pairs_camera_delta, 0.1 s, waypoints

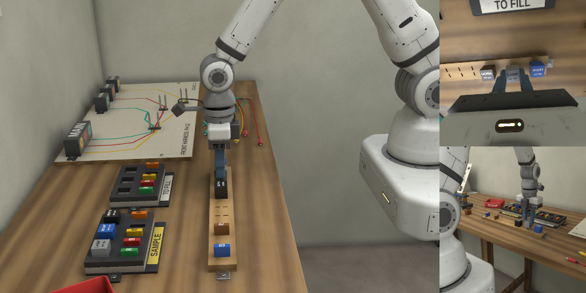R 1 51 1127, 3 91 41, -1 -41 91, 27. Camera 558, -4 -91 -41

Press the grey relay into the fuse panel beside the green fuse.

position x=-22 y=-19 z=-13 rotation rx=+0.0 ry=-0.2 rz=-0.2 grip=-25
